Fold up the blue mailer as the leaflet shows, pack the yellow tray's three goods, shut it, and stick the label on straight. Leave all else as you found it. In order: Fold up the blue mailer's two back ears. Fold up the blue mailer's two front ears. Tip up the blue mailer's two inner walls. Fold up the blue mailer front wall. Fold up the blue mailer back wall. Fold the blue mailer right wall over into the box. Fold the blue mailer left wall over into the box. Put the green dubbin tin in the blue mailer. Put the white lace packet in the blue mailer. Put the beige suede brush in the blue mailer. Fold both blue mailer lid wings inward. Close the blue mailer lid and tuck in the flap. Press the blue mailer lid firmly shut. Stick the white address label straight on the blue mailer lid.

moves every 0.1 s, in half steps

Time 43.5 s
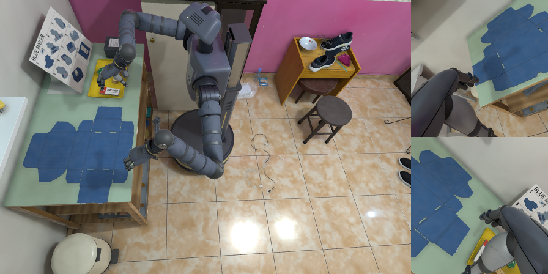C561 R407738445500600500402500481096t515488623i521606624m504606625r487607622l472604602e421705529 L453742350500600500598500519096t515512623i521394624m504394625r487393622l472396602e531750346

hold
R500494500 L500494500
R500480500e500482500 L500480500e500480500
R500464500e500464500 L500464500e500466500
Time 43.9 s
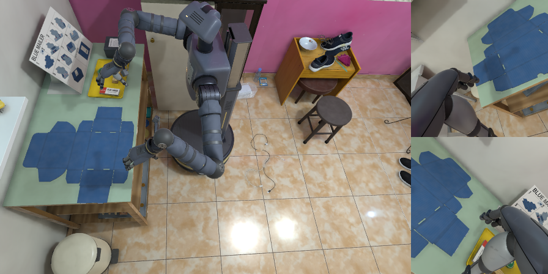C561 R407735445500600500402500481096t515488623i521606624m504606625r487607622l472604602e421704529 L453739350500600500598500519096t515512623i521394624m504394625r487393622l472396602e531748346

R501458502e500456500 L501456502e500458500
R501462502e500460500 L501462502e501462502
R500472500e498470501 L500472500e501472502
R500488500
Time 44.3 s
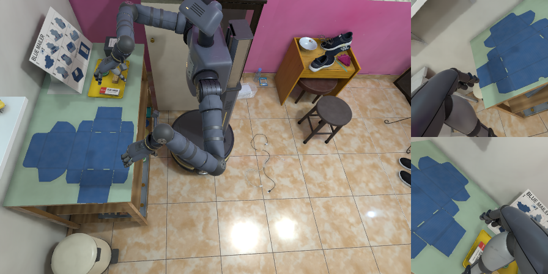C561 R408728445500600500402500481096t515488623i521606624m504606625r487607622l472604602e421695529 L453731350500600500598500519096t515512623i521394624m504394625r487393622l472396602e531740346

hold
hold
hold
hold
hold
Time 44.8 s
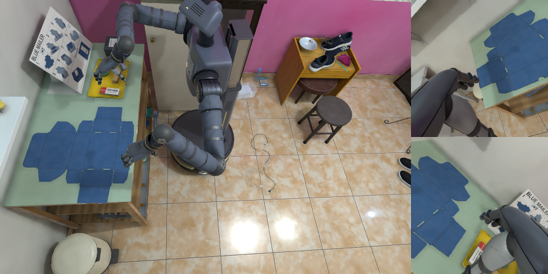C561 R408728445500600500402500481096t515488623i521606624m504606625r487607622l472604602e421695529 L453732350500600500598500519096t515512623i521394624m504394625r487393622l472396602e531740346

B500500505
B500500512
B500500521
B500500528
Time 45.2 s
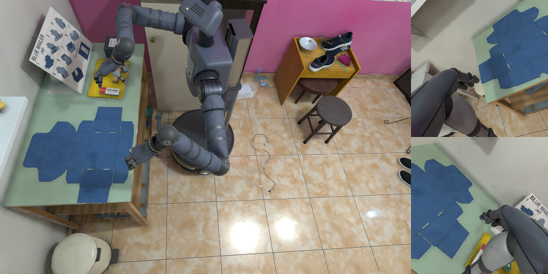C561 R409728440500600500403500477096t515488623i521606624m504606625r487607622l472604602e419695525 L459732347500600500597500523096t515512623i521394624m504394625r487393622l472396602e536740346

B500500536
R502500499 L503498500 B500500542
B500500549
L502500499 B500500555
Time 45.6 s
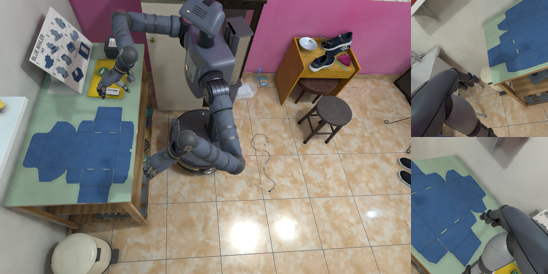C561 R416728424500600500407500464096t515488623i521606624m504606625r487607622l472604602e415695511 L478732339500600500593500536096t515512623i521394624m504394625r487393622l472396602e553740348

B500500561
R502500499 L502500499 B500500566
B500500571
R502498499 B500500575
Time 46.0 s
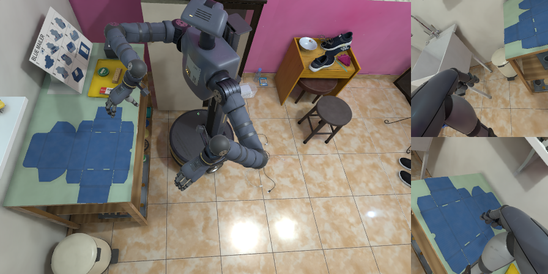C561 R431728401500600500416500445096t515488623i521606624m504606625r487607622l472604602e412695488 L509732331500600500584500555096t515512623i521394624m504394625r487393622l472396602e579740356

L501500502 B500500577
B500500580
B500500582
L501498502 B500500583
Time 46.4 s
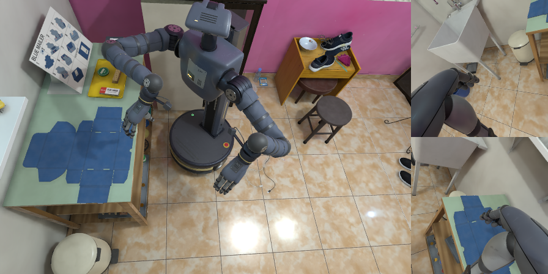C561 R454728380500600500432500427096t515488623i521606624m504606625r487607622l472604602e414695459 L546732331500600500568500573096t515512623i521394624m504394625r487393622l472396602e608741372

B500500582
B500500582
B500500581
B500500579
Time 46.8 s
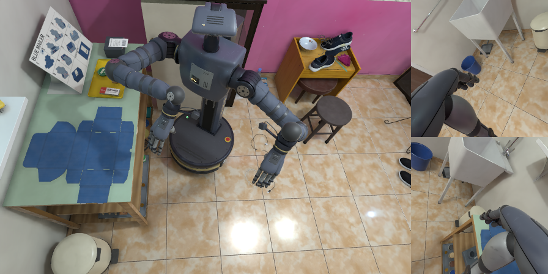C561 R481728364500600500452500412096t515488623i521606624m504606625r487607622l472604602e423695431 L583732340500600500548500588096t515512623i521394624m504394625r487393622l472396602e633741395

B500500575
B500500571
R498500501 B500500567
B500500563
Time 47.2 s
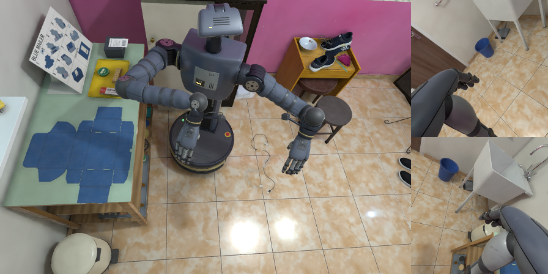C561 R505728358500600500470500405096t515488623i521606624m504606625r487607622l472604602e437695409 L609732353500600500530500595096t515512623i521394624m504394625r487393622l472396602e650741420

B500500557
B500500550
R497500500 L497500500 B500500544
B500500537
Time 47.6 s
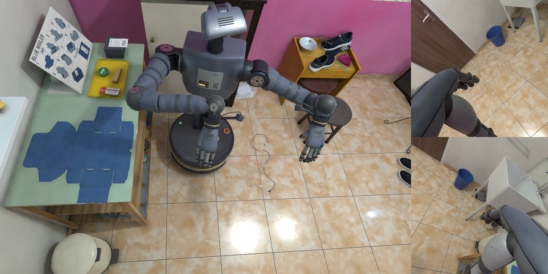C561 R526728355500600500487500401096t515488623i521606624m504606625r487607622l472604602e450695396 L630732368500600500513500599096t515512623i521394624m504394625r487393622l472396602e658741440

B500500530
L499498498 B500500522
R497500500 B500500514
R496500501 L496500498 B500500506
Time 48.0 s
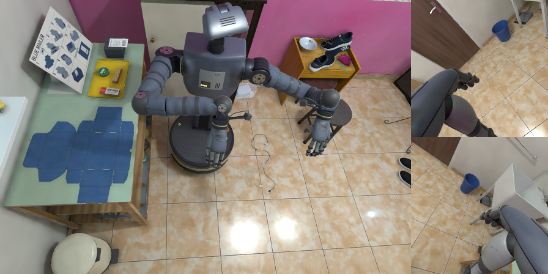C561 R534728355500600500493500400096t515488623i521606624m504606625r487607622l472604602e456695390 L637732374500600500507500600096t515512623i521394624m504394625r487393622l472396602e661740449

hold
hold
hold
hold
hold
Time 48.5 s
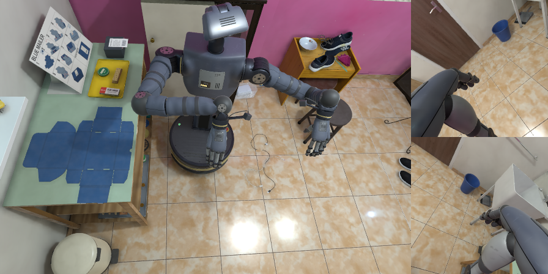C561 R534728355500600500493500400096t515488623i521606624m504606625r487607622l472604602e456695390 L637732374500600500507500600096t515512623i521394624m504394625r487393622l472396602e661740449

R501502502502500499500
R502504506505500496500
R505508509508498491500e493504501
R508512514511498489500e488504502
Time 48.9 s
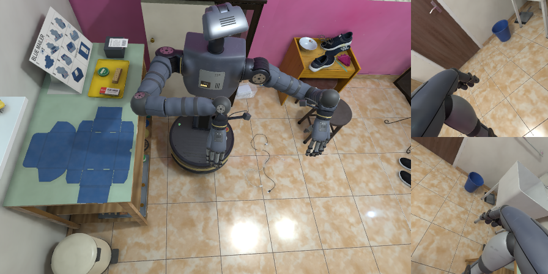C561 R534729357504600505493505400096t515488623i521606624m504606625r487607622l472604602e455696390 L637732374500600500507500600096t515512623i521394624m504394625r487393622l472396602e661740449

R512516518516498485500e488506502
R514516524521500481500e486508501
R518516529524500476500e481512502
R520516535529500472500e477514503
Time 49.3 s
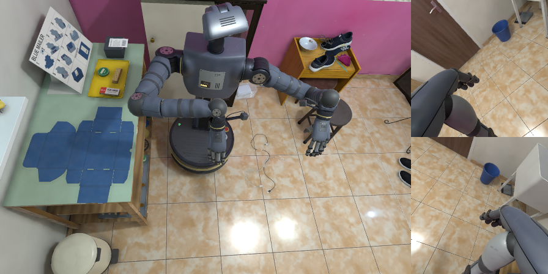C561 R539733363520596521496522403096t515488623i521606624m504606625r487607622l472604602e452697390 L637732374500600500507500600096t515512623i521394624m504394625r487393622l472396602e661740449

R521512539532502470500e477518503
R524506543537504466500e475516504
R526500549541506462500e469518506
R527490550545508460500e468518508
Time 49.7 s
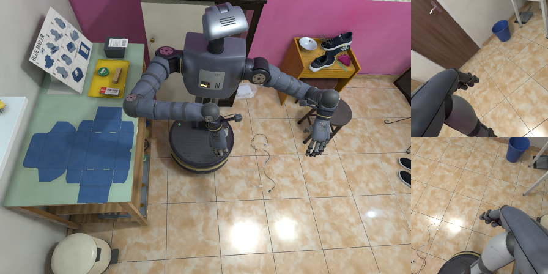C561 R545733374545577545502550413096t515488623i521606624m504606625r487607622l472604602e446701391 L637732374500600500507500600096t515512623i521394624m504394625r487393622l472396602e661740449

R527478550548512457500e466522509
R526468549552516453500e463522511
R522454541557518453500e462526513
R518442532562522453500e464526513
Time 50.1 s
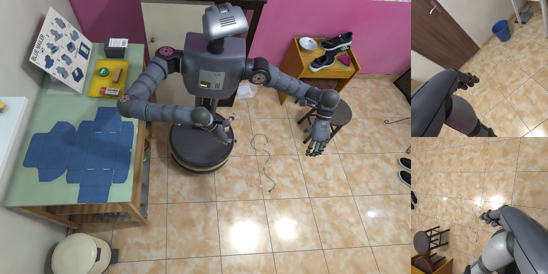C561 R552723385571534561515577439096t515488623i521606624m504606625r487607622l472604602e439706394 L637732374500600500507500600096t515512623i521394624m504394625r487393622l472396602e661740449

R512432521568524451500e460528517
R505422506573528450500e461528518
R493416488574532452500e461528521
R481416469578534454500e459528522
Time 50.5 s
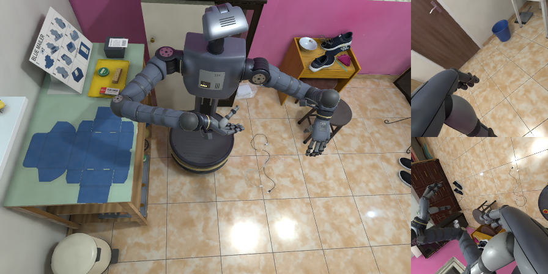C561 R553706385585481549534591475096t515488623i521606624m504606625r487607622l472604602e431711397 L637732374500600500507500600096t515512623i521394624m504394625r487393622l472396602e661740449

R470422450584536454500e459530525
R457432432586538455500e458526528
R443446415590538456500e458528531
R431464404592538458500e459526532
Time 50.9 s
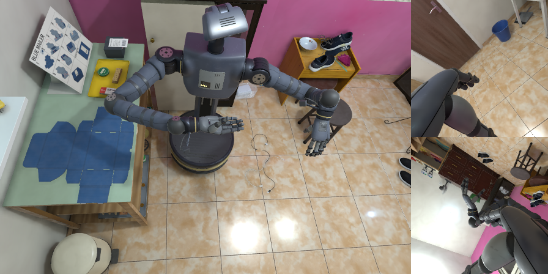C561 R542688366575435488566572522096t515488623i521606624m504606625r487607622l472604602e422717403 L637732374500600500507500600096t515512623i521394624m504394625r487393622l472396602e661740449

R422488398594540461500e460524534
R412514396595540463500e462524535
R406538401597538464500
R404562410596538467500
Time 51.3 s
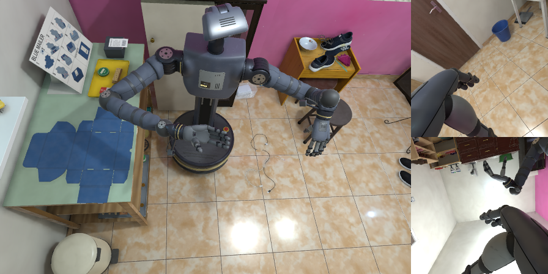C561 R521693341545452425589527536096t515488623i521606624m504606625r487607622l472604602e413721411 L637732374500600500507500600096t515512623i521394624m504394625r487393622l472396602e661740449

R403584426596538470500
R405602445596536470500e470518539
R409612465593534472500e473520540
R416614487590530475500e473512540
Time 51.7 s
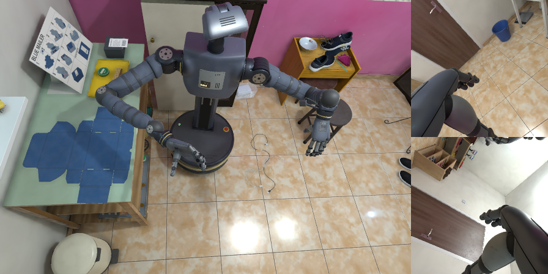C561 R500718329516510402598487515096t515488623i521606624m504606625r487607622l472604602e407725419 L637732374500600500507500600096t515512623i521394624m504394625r487393622l472396602e661740449

R426598503580526475500e476508537
R436576512568522477500e479502532
R444558519561518477500e481500531
R451550526557514478500e484502528
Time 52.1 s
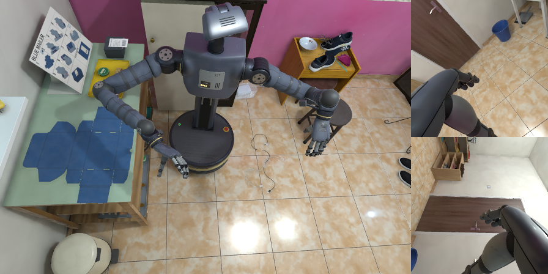C561 R486736333508556418594469488096t515488623i521606624m504606625r487607622l472604602e401726427 L637732374500600500507500600096t515512623i521394624m504394625r487393622l472396602e661740449

R461542531552512479500e484500528
R467536536549510479500e485498527
R473528540546508481500e485498527
R478524540542506482500
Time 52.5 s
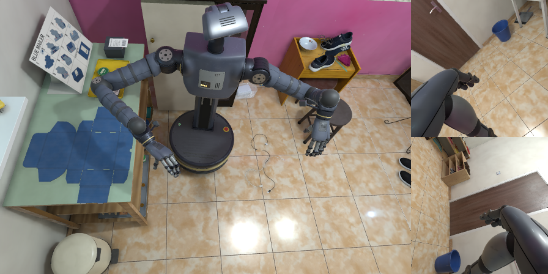C561 R479745342513580442587463469096t515488623i521606624m504606625r487607622l472604602e398726433 L637732374500600500507500600096t515512623i521394624m504394625r487393622l472396602e661740449

R483518539539504482500
R486512537535504483500
R489508537532502485500
R492506535527500486500
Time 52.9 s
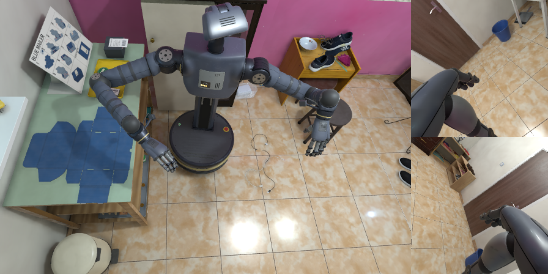C561 R476748351523590464582462457096t515488623i521606624m504606625r487607622l472604602e396725438 L637732374500600500507500600096t515512623i521394624m504394625r487393622l472396602e661740449

R494502531524500489500
R494500525520500489500
R496500521517500492500
R498500517513500494500
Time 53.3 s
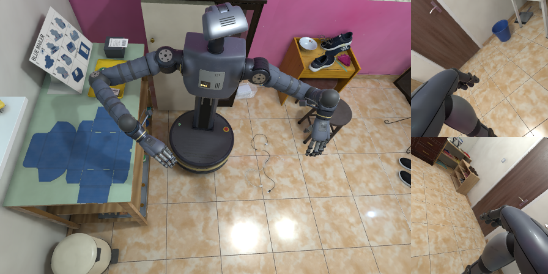C561 R476748357530593477579463452096t515488623i521606624m504606625r487607622l472604602e395725441 L637732374500600500507500600096t515512623i521394624m504394625r487393622l472396602e661740449

R499498511509500495500
R498498507505500496500
hold
hold
hold
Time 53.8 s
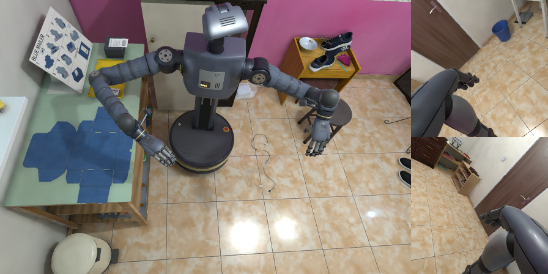C561 R475748359532593480578462451096t515488623i521606624m504606625r487607622l472604602e394724442 L637732374500600500507500600096t515512623i521394624m504394625r487393622l472396602e661740449

B502500500
B508500500
B517500500
B528500500
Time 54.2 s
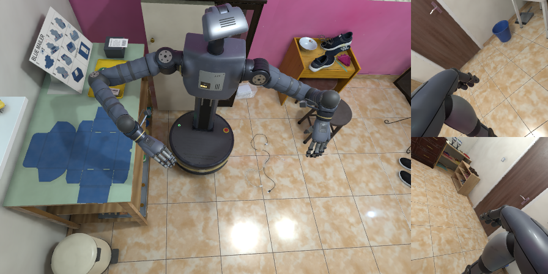C561 R475747356532593479578462451096t515488623i521606624m504606625r487607622l472604602e394724438 L636731372500600500507500600096t515512623i521394624m504394625r487393622l472396602e661740445

B538500500
B547500500
R500502497 B554500500
B560500500
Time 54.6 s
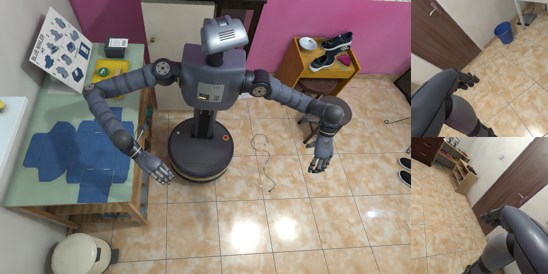C561 R474748336532593480578462451096t515488623i521606624m504606625r487607622l472604602e393724419 L635732351500600500507500600096t515512623i521394624m504394625r487393622l472396602e659740426

B564500500
B566500500
B567500500
B566500500
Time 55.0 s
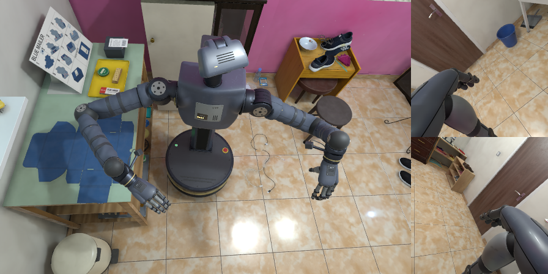C561 R472748307532593480578462451096t515488623i521606624m504606625r487607622l472604602e390724390 L633732322500600500507500600096t515512623i521394624m504394625r487393622l472396602e657740397

B563500500
B559500499
B554500499
B546500500
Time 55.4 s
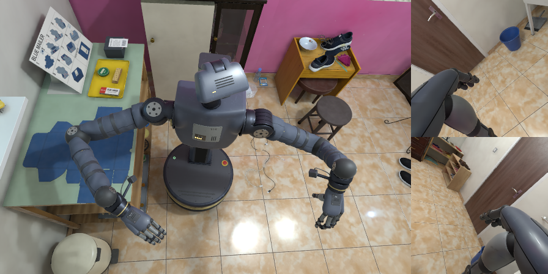C561 R469748281532593480578463450096t515488623i521606624m504606625r487607622l472604602e388724364 L631732296500600500508500600096t515512623i521394624m504394625r487393622l472396602e655740371

B538500500
B528500500
B518500500
B508500500
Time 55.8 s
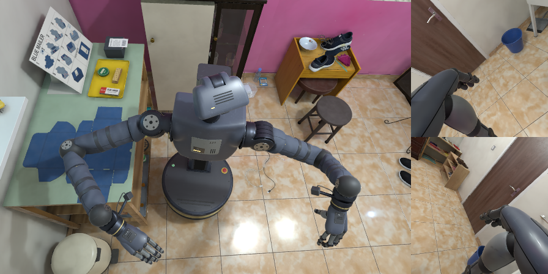C561 R468748267532593480578463450096t515488623i521606624m504606625r487607622l472604602e387724351 L630732283500600501508499600096t515512623i521394624m504394625r487393622l472396602e654740358

B501500497
B499500491
B500500483
B500500475
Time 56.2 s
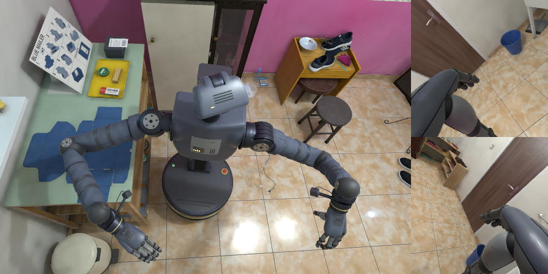C561 R466748269531593479577462449096t515488623i521606624m504606625r487607622l472604602e386724354 L627731281500600500510500599096t515512623i521394624m504394625r487393622l472396602e653740354

R498502497 B500500469
L497500500 B500500463
B500500456
R498500501 B500500450
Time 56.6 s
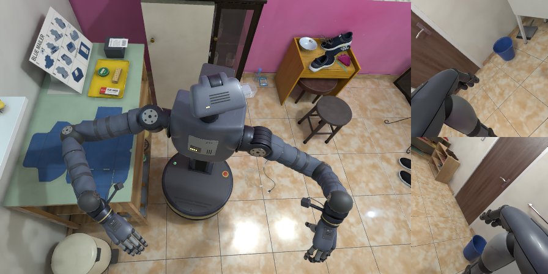C561 R452748276529593476571462440096t515488623i521606624m504606625r487607622l472604602e383724369 L614732269500600500521500598096t515512623i521394624m504394625r487393622l472396602e648740340

L499498498 B500500445
R498500501 B500500440
B500500435
L498500501 B500500430
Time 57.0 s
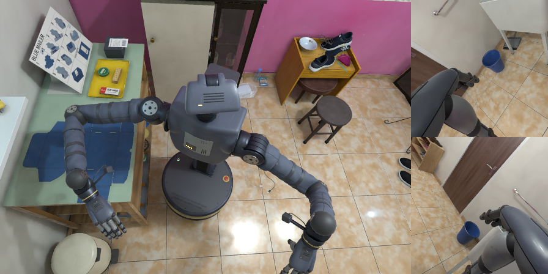C561 R432748291524593471559463428096t515488623i521606624m504606625r487607622l472604602e381724395 L590732254500600500538500592096t515512623i521394624m504394625r487393622l472396602e637740318

B500500427
R498500501 B500500424
B500500421
B500500418
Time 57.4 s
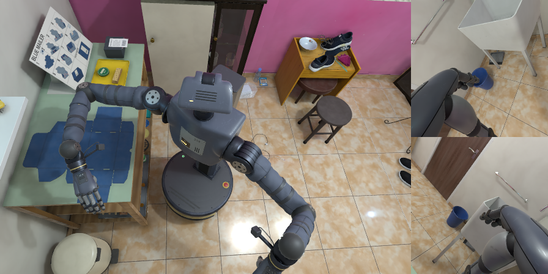C561 R411748314516593466541462417096t515488623i521606624m504606625r487607622l472604602e386724427 L556732242500600500559500581096t515512623i521394624m504394625r487393622l472396602e617740293

B500500417
B500500416
B500500416
B500500417
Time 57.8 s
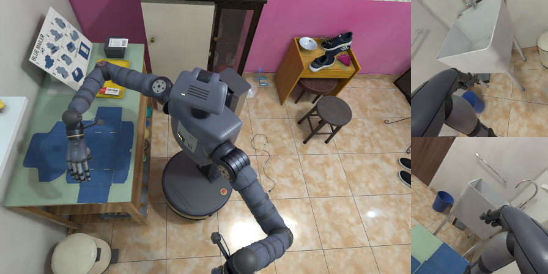C561 R395748345507593463519462409096t515488623i521606624m504606625r487607622l472604602e400724461 L518732238500600500577500564096t515512623i521394624m504394625r487393622l472396602e589740272

B500500418
B500500419
B500500421
B500500424
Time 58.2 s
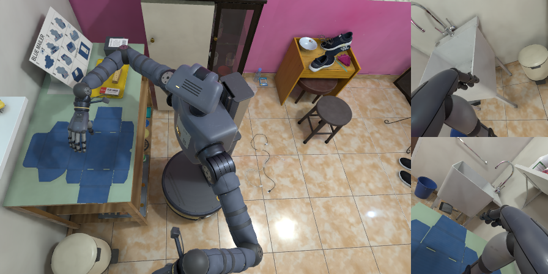C561 R388748377498593462496462407096t515488623i521606624m504606625r487607622l472604602e421724488 L480732244500600500590500543096t515512623i521394624m504394625r487393622l472396602e558740259

B500500428
B500500432
B500500437
B500500441
